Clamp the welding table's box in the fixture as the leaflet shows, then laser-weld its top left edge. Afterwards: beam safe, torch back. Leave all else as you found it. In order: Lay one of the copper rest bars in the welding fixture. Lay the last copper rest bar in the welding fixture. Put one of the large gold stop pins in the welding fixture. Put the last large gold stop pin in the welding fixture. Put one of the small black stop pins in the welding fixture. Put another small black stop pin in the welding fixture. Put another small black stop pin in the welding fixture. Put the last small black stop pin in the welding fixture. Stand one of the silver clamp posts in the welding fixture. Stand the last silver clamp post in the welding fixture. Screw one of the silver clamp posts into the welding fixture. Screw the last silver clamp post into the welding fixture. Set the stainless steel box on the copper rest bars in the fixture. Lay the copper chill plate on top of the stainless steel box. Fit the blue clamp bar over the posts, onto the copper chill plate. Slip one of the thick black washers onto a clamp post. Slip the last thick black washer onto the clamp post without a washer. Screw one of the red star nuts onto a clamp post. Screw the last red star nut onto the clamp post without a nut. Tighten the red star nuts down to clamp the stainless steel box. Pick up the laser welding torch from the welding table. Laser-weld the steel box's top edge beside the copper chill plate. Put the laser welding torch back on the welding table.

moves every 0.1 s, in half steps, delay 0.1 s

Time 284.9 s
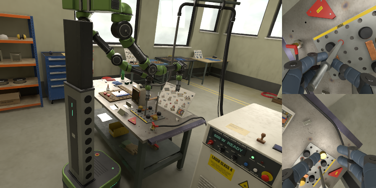C521 R596627634496596471487471405030t500476645i512523646m488523647e520572591 L528662646496595471512530595004t500513643i512489646m488493645e448569638

L501494498501644498500
L501494498501644498500
L501494498501636498500
L500494500501598498500
Lt500474485i500523488
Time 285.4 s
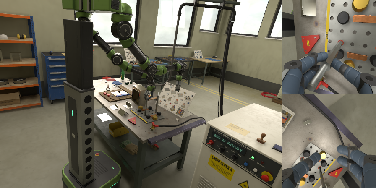C521 R596627634496596472487471405030t500476645i512523646m488523647e520572591 L529662645473596488586529543004t500512643i512489646m488494645e449569637

hold
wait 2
Lt500481490i500518491m500516492
Lt500493497i500507497m500506497
Lt500501500i500499500m500499500
Lt500502500i500498500m500498500
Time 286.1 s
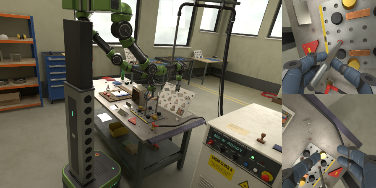C521 R596627634496596472487471405030t500476645i512523646m488523647e520572591 L529662645473596490589529536006t500513643i512487647m488492645e448569637

Lt500503500i500498500m500497500
Lt500504500i500497499m500497499
Lt500509501i500491499m500487500
L492496502t500507502i500491499m500485500
Lt500505502m500485501
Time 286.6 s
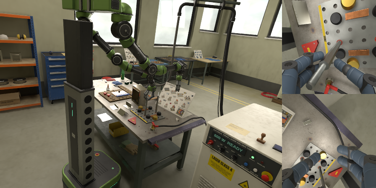C521 R596627635496596471487471405030t500476645i512523646m488523647e520572591 L529662646473596490589528536024t500521644i512479646m488480646e448569637

Lt500503502i500498501m500490501
Lm500499501
Lm500504500
L495492497i500501500
L495460497m500503500
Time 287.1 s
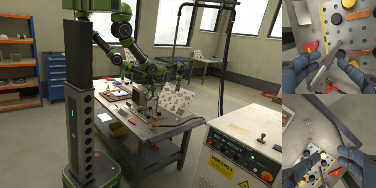C521 R596627634496596471487471405030t500476645i512523646m488523647e520572591 L529662646473596490589529536031t500524646i512476647m488476646e448569637

R492498502500498500500 L494426499
R472502519500480500500 L489398503497494501500
R447508539500460500500 L481396510495484502500
R417516564500438500500 L467422518489462503500
R397522580500424500500 L453454527485440506500
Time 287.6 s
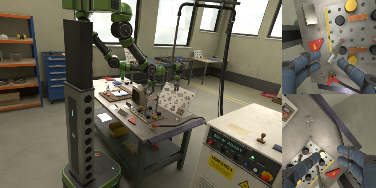C521 R589628639501596471504471404030t500476645i512523646m488523647e516575592 L527644647474595485585530543030t500524646i512477647m488477647e440577638

R386524591500414500500 L447480530481422506500
R388524592500410500500 L446490532479412505500
R396524586500410500500 L451494528480408503500
R407522579500410500500 L455494523480408503500
R415522568500414500500 L462492520480408503500
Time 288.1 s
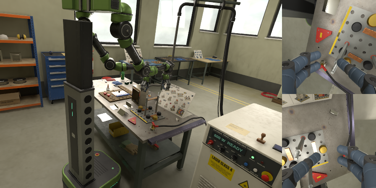C521 R568634658519596477561471426030t500476645i512523646m488523647e505579598 L517642652490591460546540579030t500524646i512477647m488477647e430584642

R427522558500422500500 L465490517481408501500
R445532543500440500500 L469490519481406501500
R464538528499460502500 L471490520483406502500
R480532512499480502500 L475490521484406500500
L477490522484406500500
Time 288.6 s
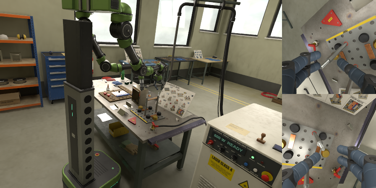C521 R557641667526596486585471457030t500476645i512523646m488523647e501579602 L512640656521585451487552585030t500524646i512477647m488477647e419589643

R496504500502498501500 L480488521485406499500
L479488522486406501500
L476488523486406501500
L476490523487406502500
L473490524488406500500
